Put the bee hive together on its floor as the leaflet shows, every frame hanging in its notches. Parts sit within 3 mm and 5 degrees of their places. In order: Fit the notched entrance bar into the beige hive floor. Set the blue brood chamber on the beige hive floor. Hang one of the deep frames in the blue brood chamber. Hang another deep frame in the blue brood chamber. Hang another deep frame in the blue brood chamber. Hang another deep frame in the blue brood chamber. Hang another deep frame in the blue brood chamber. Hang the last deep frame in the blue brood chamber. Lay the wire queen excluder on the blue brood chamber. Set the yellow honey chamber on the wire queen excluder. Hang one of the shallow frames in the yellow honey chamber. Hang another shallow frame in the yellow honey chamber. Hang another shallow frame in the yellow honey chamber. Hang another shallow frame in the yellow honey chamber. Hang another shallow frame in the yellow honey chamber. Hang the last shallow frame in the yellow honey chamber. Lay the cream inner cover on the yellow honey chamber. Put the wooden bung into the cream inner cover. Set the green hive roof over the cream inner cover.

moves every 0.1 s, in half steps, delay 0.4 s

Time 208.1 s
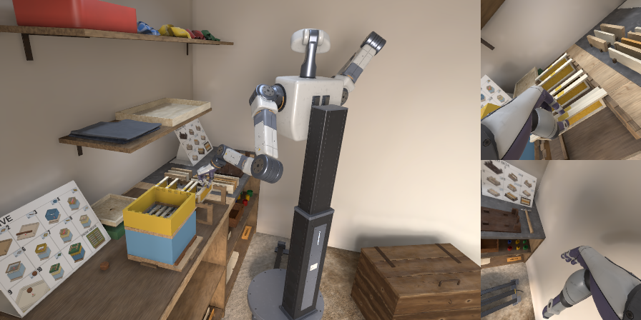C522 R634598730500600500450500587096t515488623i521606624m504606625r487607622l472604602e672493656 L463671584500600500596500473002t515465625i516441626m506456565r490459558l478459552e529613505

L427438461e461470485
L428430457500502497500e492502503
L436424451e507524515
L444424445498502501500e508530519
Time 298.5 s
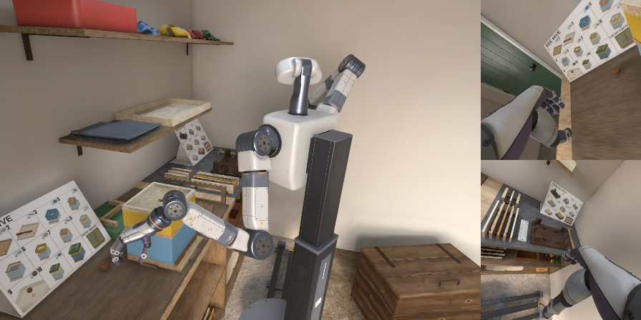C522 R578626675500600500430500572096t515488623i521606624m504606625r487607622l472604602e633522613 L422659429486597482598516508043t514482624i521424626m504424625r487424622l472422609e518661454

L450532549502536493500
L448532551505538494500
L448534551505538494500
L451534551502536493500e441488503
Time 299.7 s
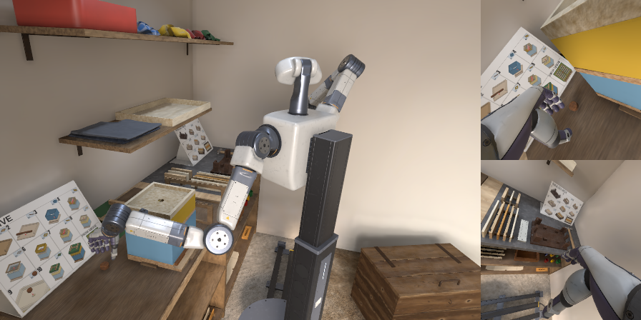C522 R578626675500600500430500572096t515488623i521606624m504606625r487607622l472604602e633522613 L388683464495600497571501430043t514482624i521424626m504424625r487424622l472422609e485651448

L490520510502510499500
L495510504
hold
L500500500
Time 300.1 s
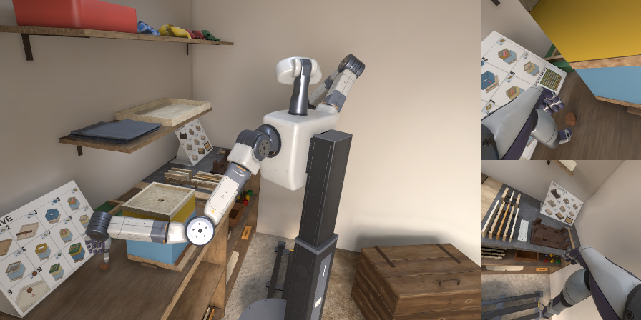C522 R578626675500600500430500572096t515488623i521606624m504606625r487607622l472604602e633522613 L380693472500600500553500415043t514482624i521424626m504424625r487424622l472422609e471647453

hold
L500502500
L502510499
L502522499498500501500
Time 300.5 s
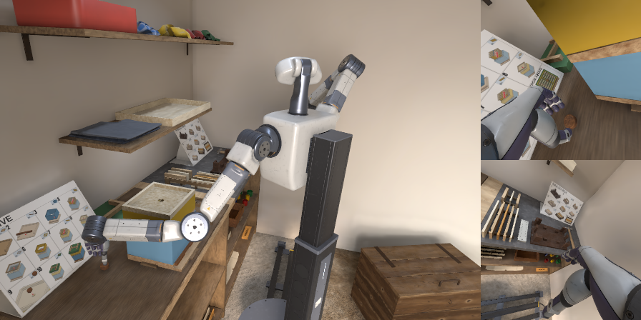C522 R578626675500600500430500572096t515488623i521606624m504606625r487607622l472604602e633522613 L379696473500600500549500413043t514482624i521424626m504424625r487424622l472422609e468646454

L500530500
L500532500
L500528500
L500522500
L500512500
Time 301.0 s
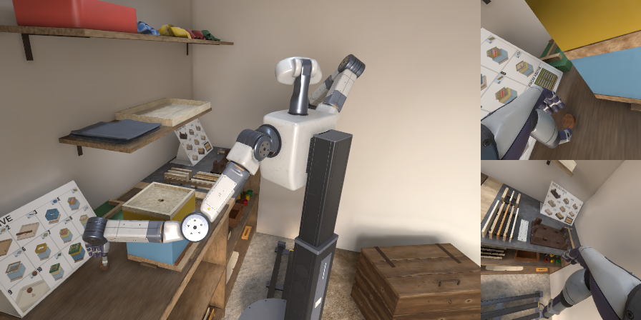C522 R578626675500600500430500572096t515488623i521606624m504606625r487607622l472604602e633522613 L379699473500600500549500413043t514482624i521424626m504424625r487424622l472422609e468646455

hold
hold
Lt501494500i500506500m500504500r500505500l500505500
hold
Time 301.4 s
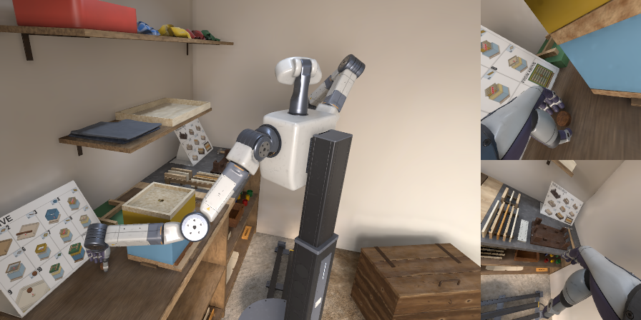C522 R578626675500600500430500572096t515488623i521606624m504606625r487607622l472604602e633522613 L379704473500600500549500413043t514482624i521424626m504424625r487424622l472422609e468647457

Li500506500m500504500r500505500
Lt500496500i500506500m500504500r500505500l500505500
Lt500497500i500506500m500504500r500505500l500505500
Lt500497500i500506500m500504500r500505500l500505500
Lt500496500i500501499m500504500r500505500l500505500
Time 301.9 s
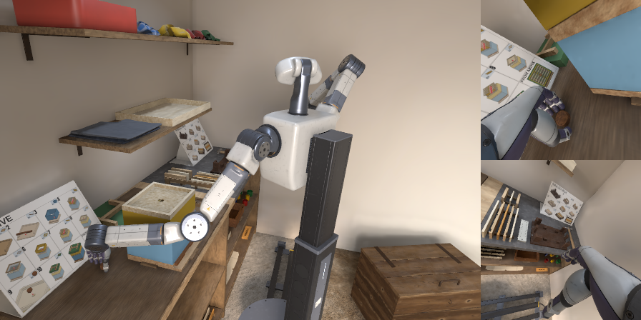C522 R578626675500600500430500572096t515488623i521606624m504606625r487607622l472604602e633522613 L379705473500600500549500413036t515479624i521429626m504427625r487427622l472426609e468647457

Lt500501500m500504500r500505500l500505500
Lt499500500i500502500m500499500r500506500l500505500
Lt500496499i500505500m500500499r500504500
Lt500492499
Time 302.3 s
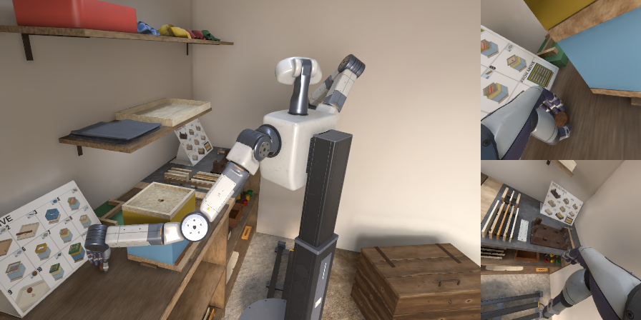C522 R578626675500600500430500572096t515488623i521606624m504606625r487607622l472604602e633522613 L379705473500600500549500413028t515475624i521434626m504431625r487432622l472431609e468647457

Lt501495499i500503499m500501500
Ll500501500
Li500503499m500502500r500501500
Lt500496499
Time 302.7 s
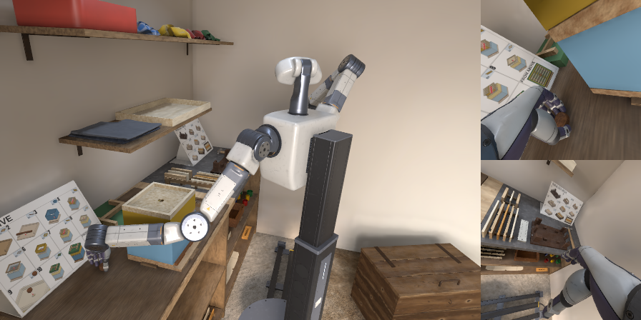C522 R578626675500600500430500572096t515488623i521606624m504606625r487607622l472604602e633522613 L379705473500600500549500413027t515476624i521435625m504433625r487438622l472436609e468647457

Lm500503499
hold
L500496500
L500490500
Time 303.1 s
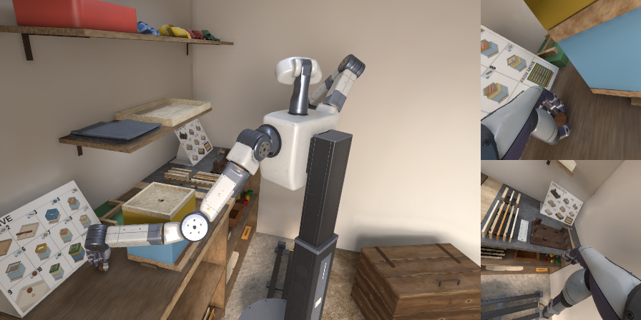C522 R578626675500600500430500572096t515488623i521606624m504606625r487607622l472604602e633522613 L379705473500600500549500413024t515474624i521437625m504432625r487440622l472438609e468647457

L500480500
L500470500
L500470500
L500476500
L500486500
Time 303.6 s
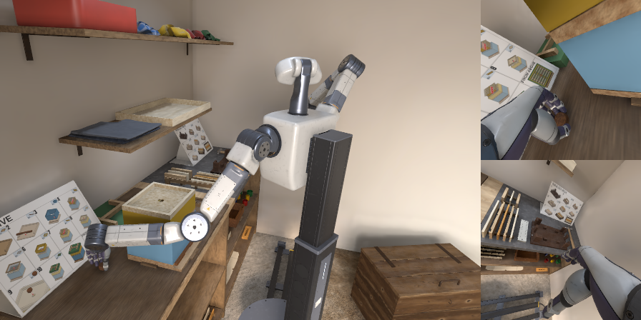C522 R578626675500600500430500572096t515488623i521606624m504606625r487607622l472604602e633522613 L379704473500600500549500413024t515474624i521438625m504433625r487441622l472438609e468647456

hold
hold
L500500500
hold
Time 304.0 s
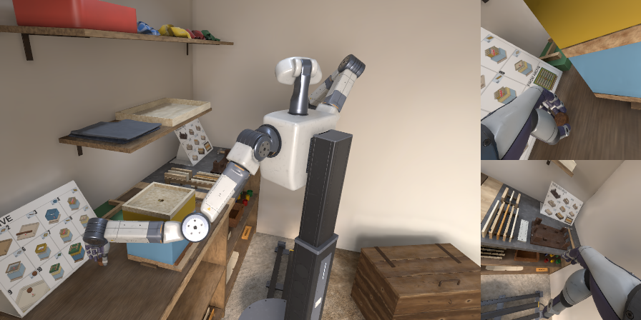C522 R579626675500600500430500572096t515488623i521606624m504606625r487607622l472604602e633522613 L379698473499600500549500413024t515474624i521438625m504433625r487441622l472438609e469646455

hold
L501490502
L502474503
L504452502500498500500
L506430505500496500500
L511412507500494500500
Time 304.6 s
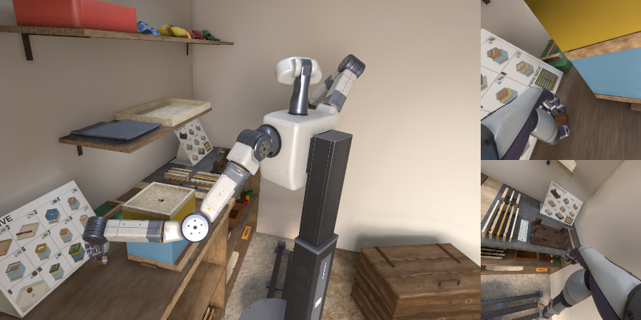C522 R578626675500600500430500572096t515488623i521606624m504606625r487607622l472604602e633522613 L379697473500600500549500413024t515474624i521438625m504433625r487441622l472438609e469646454

L513404510500494500500
L517398512502494499500t501495499
L519398515502494499500t501494499i499503499m500503499e497490490
L524400517500492500500
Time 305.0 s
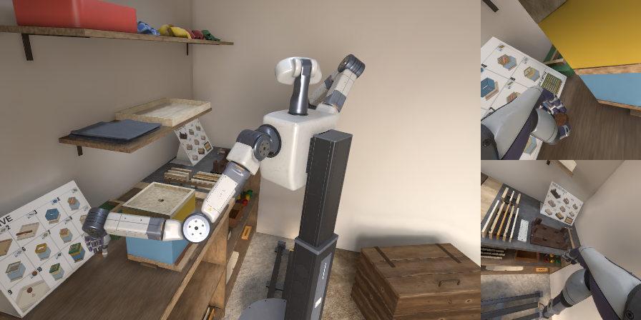C522 R578626675500600500430500572096t515488623i521606624m504606625r487607622l472604602e633522613 L380688474499600499551500414024t515474624i521438625m504433625r487441622l472438609e470645452

L528404519500492500500
L536406523502492499500t500494499
L545410528502492499500
L555424535499492498500
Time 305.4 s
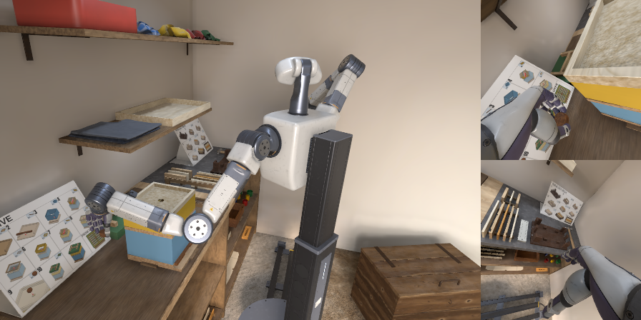C522 R578626675500600500430500572096t515488623i521606624m504606625r487607622l472604602e633522613 L383666476499600500555500416023t516474624i521438625m504433625r487441622l472438609e471643448

L566436542499492498500
L575458551502492499500e519500482
L583478557502492499500e526504482
L585494561500492497500e531504481
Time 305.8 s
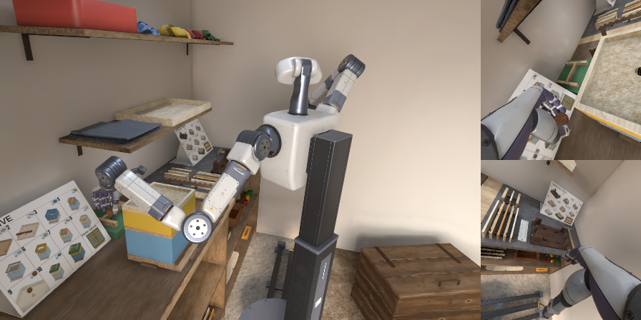C522 R578626675500600500430500572096t515488623i521606624m504606625r487607622l472604602e633522613 L391646481499600500560501420023t516474624i521438625m504433625r487441622l472438609e470641446

L583506562500492497500e531504481
L577520559502494499500e533512490
L567528554502494499500
L551532539
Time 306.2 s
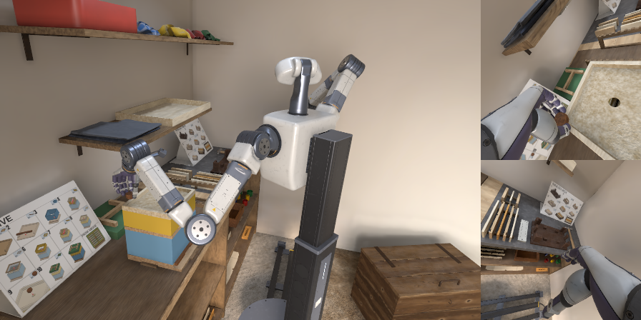C522 R578626675500600500430500572096t515488623i521606624m504606625r487607622l472604602e633522613 L407636492499600499565500424023t516474624i521438625m504433625r487441622l472438609e474642443

L531532524502498499500
L514528512502498499500
L505522504
hold
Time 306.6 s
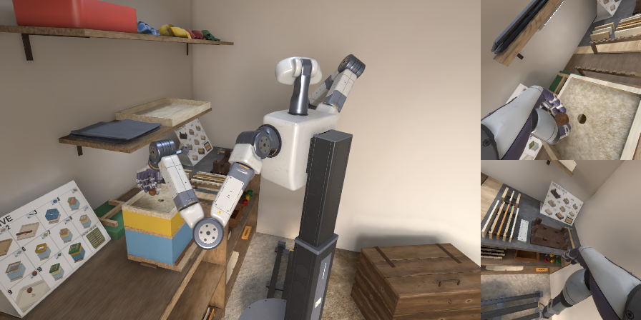C522 R579626675500600500430500572096t515488623i521606624m504606625r487607622l472604602e633522613 L423639505499600499569500428023t516474624i521438625m504433625r487441622l472438609e480644442

L500504500
hold
hold
L499506498
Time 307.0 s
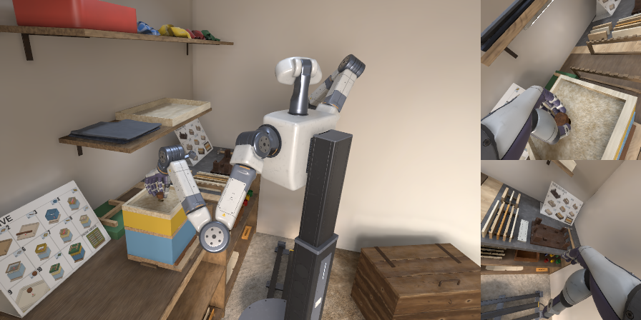C522 R578626675500600500430500572096t515488623i521606624m504606625r487607622l472604602e633522613 L428645508500600500570500429023t516474624i521438625m504433625r487441622l472438609e486648442

L500512497
L502514499
L500512500
L500508500
hold
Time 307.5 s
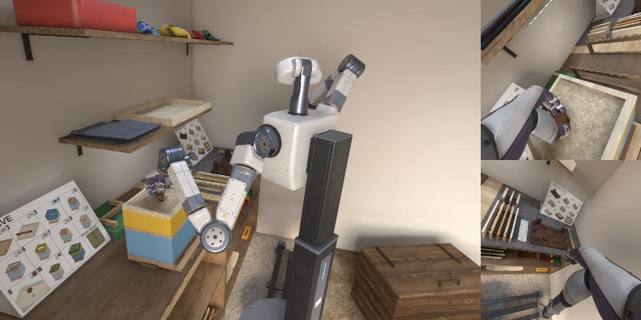C522 R578626675500600500430500572096t515488623i521606624m504606625r487607622l472604602e633522613 L428646508500600500570500429023t516474624i521438625m504433625r487441622l472438609e486648442

Lt499494499m500504499
hold
Lt499496499i500502500m500503499
Lt500498500i500501500m500501500
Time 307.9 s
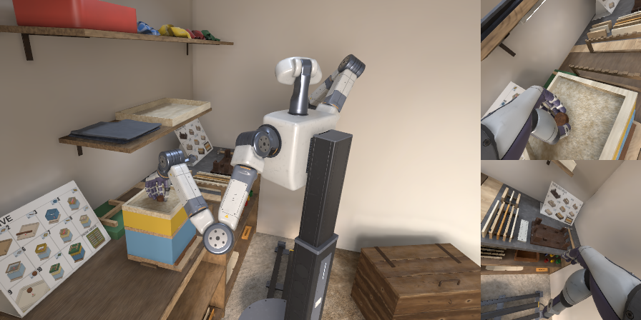C522 R578626675500600500430500572096t515488623i521606624m504606625r487607622l472604602e633522613 L428648508500600500570500429023t516474624i521438625m504433625r487441622l472438609e489649442

Lt500501500i500499500m500499500r500499500l500499500
Lt501503500i500496500m500496500r500496500l500496500
Lt501505500i500494500m500494500r500494500l500494500
Lt500508500i500489500m500492500r500485500l500489500
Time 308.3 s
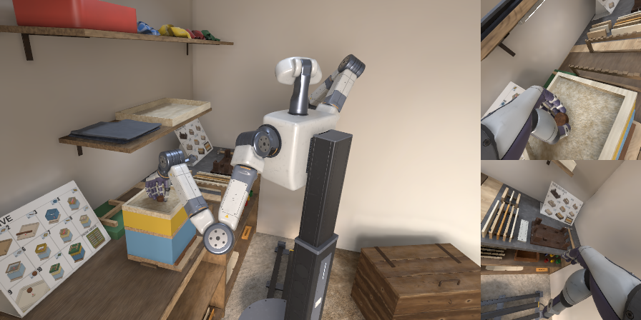C522 R578626675500600500430500572096t515488623i521606624m504606625r487607622l472604602e633522613 L428648508500600500570500429023t515474624i521438625m504433625r487441622l472438609e489649442

Lt500508500m500496500l500489500
Lt500505500i500492500l500491500
Lt500501500i500497500
Lt500498500i500499500
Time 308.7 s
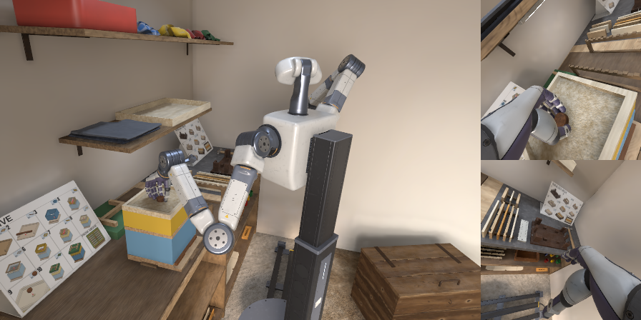C522 R578626675500600500430500572096t515488623i521606624m504606625r487607622l472604602e633522613 L428648508500600500570500429029t515476624i521434625m504429625r487437622l472435609e489649442

hold
L500494500
L500484500
L498470501
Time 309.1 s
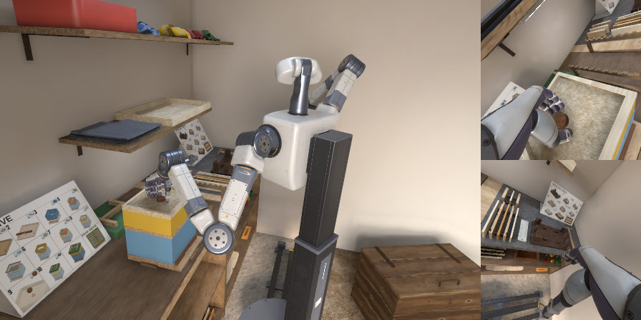C522 R578626675500600500430500572096t515488623i521606624m504606625r487607622l472604602e633522613 L428648508500600500570500429042t515483624i521425625m504425625r487425622l472423609e489649442

L498460501
L500464500
L500476500
L500488500
hold
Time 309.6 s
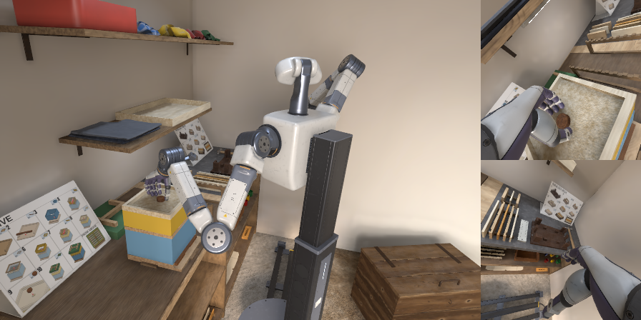C522 R578626675500600500430500572096t515488623i521606624m504606625r487607622l472604602e633522613 L428645508500600500570500429041t515481624i521425625m504425625r487425622l472423609e486648442

hold
hold
R500496500 L500498500
R500486500e500486500 L500486500e501486502
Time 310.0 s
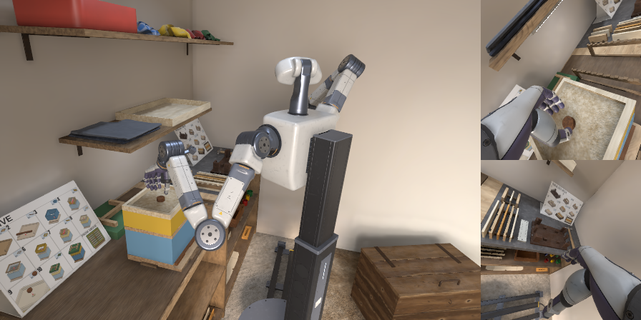C522 R578626675500600500430500572096t515488623i521606624m504606625r487607622l472604602e633522613 L428639508500600500570500429041t515481624i521425625m504425625r487425622l472423609e482645442

R500472500e500470503 L500472500e501470502
R500458500e500458500 L500458500e498458501
R500450500e501456494 L502450499e493454501
R500448500e502454493 L500448500e490454500
R500456500e500458497 L500456500e496458501
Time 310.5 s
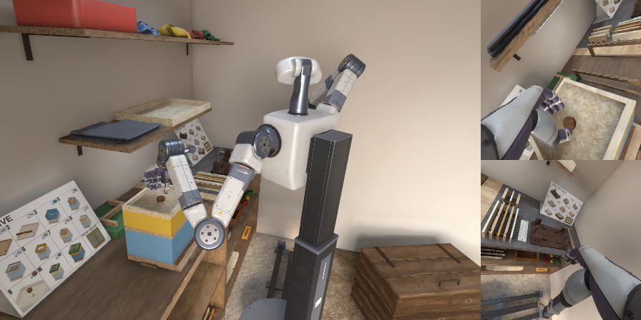C522 R578625675500600500430500572096t515488623i521606624m504606625r487607622l472604602e633521612 L428638508500600500570500429041t515481624i521425625m504425625r487425622l472423609e481644442

R500462500e500460500 L500462500e500460500
R500462500e500460500 L500462500e500460500
R500462500e501460502 L500462500e501462502
R500460500e500460500 L500460500e500460500
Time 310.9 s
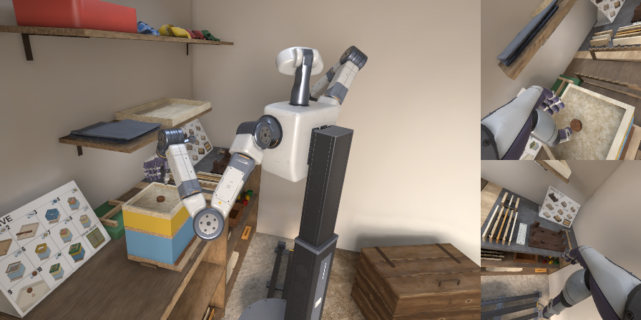C522 R578615675500600500430500572096t515488623i521606624m504606625r487607622l472604602e634511612 L428628508500600500570500429041t515481624i521425625m504425625r487425622l472423609e480635442

R500462500e500460503 L500462500e500460500
R500464500e500460503 L500464500e503460500
R500468500e499462508 L500468500e508462501
R500482500e499474508 L500482500e508474501
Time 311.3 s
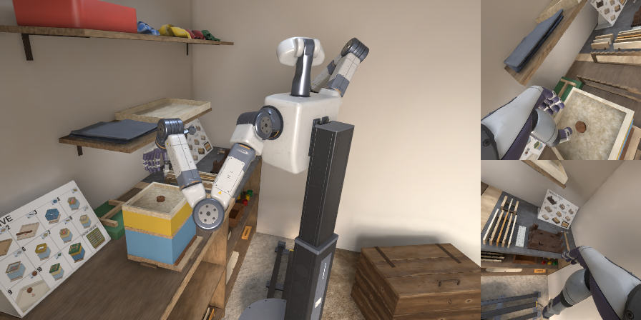C522 R578606675500600500430500572096t515488623i521606624m504606625r487607622l472604602e634503612 L428619508500600500570500429041t515481624i521425625m504425625r487425622l472423609e480626442

hold
L500500500
hold
hold
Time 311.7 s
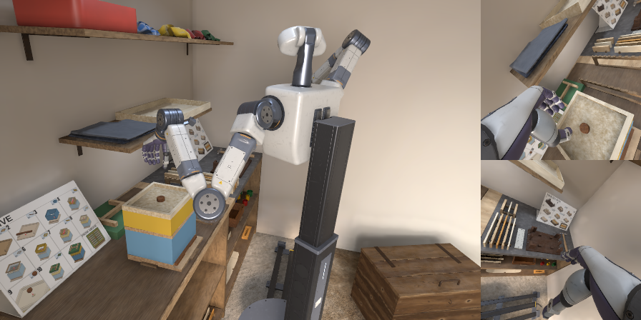C522 R578598675500600500430500572096t515488623i521606624m504606625r487607622l472604602e633494612 L428611508500600500570500429041t515481624i521425625m504425625r487425622l472423609e481618442

hold
B500500495
B500501482
B499501464
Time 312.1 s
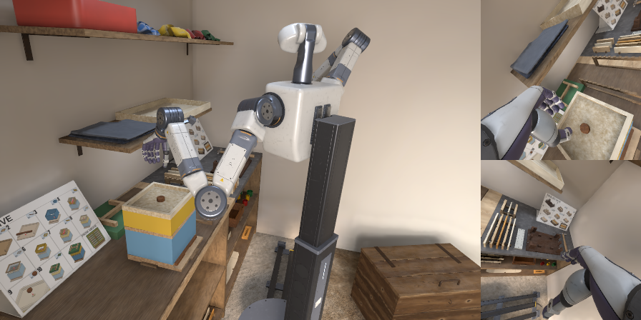C522 R578598675500600500430500572096t515488623i521606624m504606625r487607622l472604602e633493613 L428611508500600500570500429041t515481624i521425625m504425625r487425622l472423609e482617442

B498502450
B499503441
B499502442
B498501450
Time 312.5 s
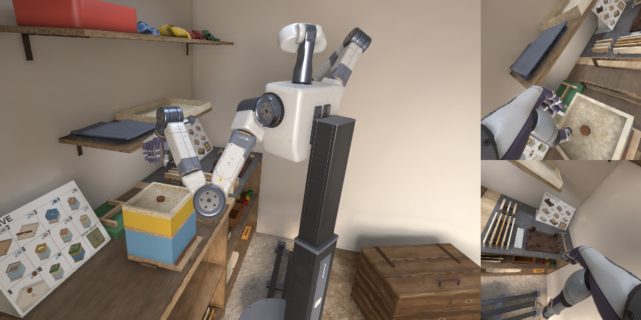C522 R582598675500600500432500573096t515488623i521606624m504606625r487607622l472604602e635493611 L427611511500600500568500427041t515481624i521425625m504425625r487425622l472423609e480617444

B499501463
B499501481
hold
hold
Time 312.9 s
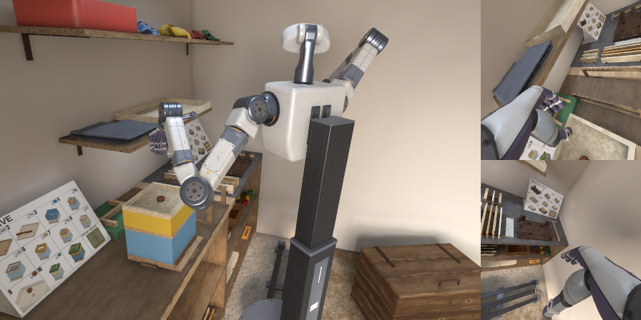C522 R607598669500600500445500583096t515488623i521606624m504606625r487607622l472604602e649493597 L428611533500600500555500417041t515481624i521425625m504425625r487425622l472423609e468617458

hold
hold
hold
hold
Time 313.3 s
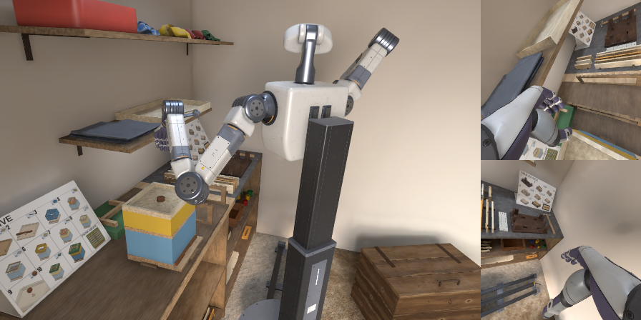C522 R618598665500600500451500587096t515488623i521606624m504606625r487607622l472604602e655493591 L429611542500600500549500413041t515481624i521425625m504425625r487425622l472423609e464617465

hold
hold
hold
Le495484481
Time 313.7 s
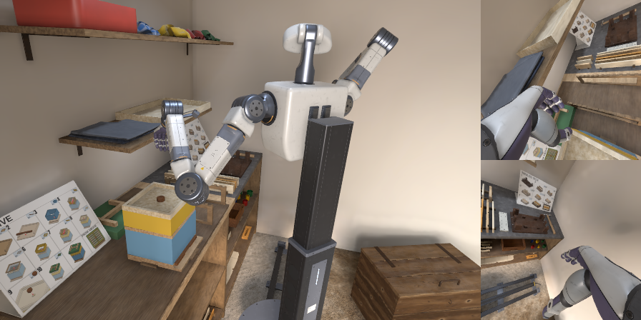C522 R617598665500600500451500587096t515488623i521606624m504606625r487607622l472604602e655493591 L429611542500600500550500413041t515481624i521425625m504425625r487425622l472423609e464617465

Le490460457
Le487446447
Le485442448
Le488440451
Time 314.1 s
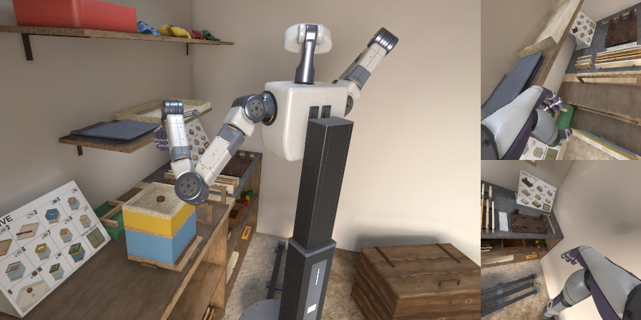C522 R617598665500600500451500587096t515488623i521606624m504606625r487607622l472604602e655493591 L429611542500600500550500413041t515481624i521425625m504425625r487425622l472423609e464617465

Le488438456
Le489438460
Le490440467
Le491442472
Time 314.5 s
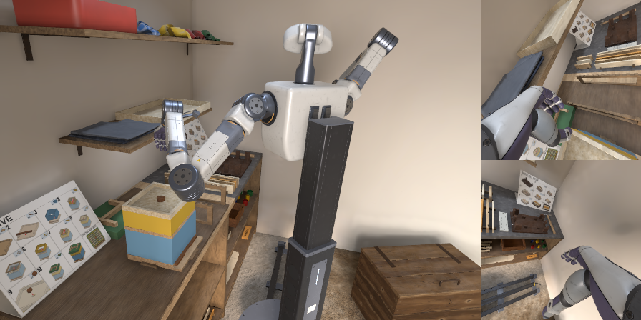C522 R617598665500600500451500587096t515488623i521606624m504606625r487607622l472604602e655493591 L429611542500600500549500413041t515481624i521425625m504425625r487425622l472423609e462606455

L499500498e492442476
Le493442478
L500500500
Le498484494
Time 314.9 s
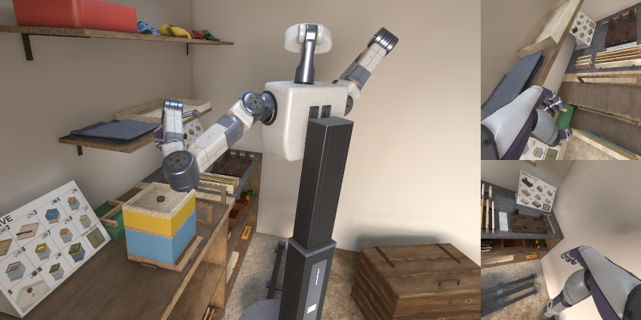C522 R617598665500600500451500587096t515488623i521606624m504606625r487607622l472604602e655493591 L429611542500600500549500413041t515481624i521425625m504425625r487425622l472423609e459593446

hold
hold
L497508500501498502500t500498500i500502500m500502500r500503500l500502500
L496520501504494502500t500496500i500505500m500504500r500505500l500504500e513524500
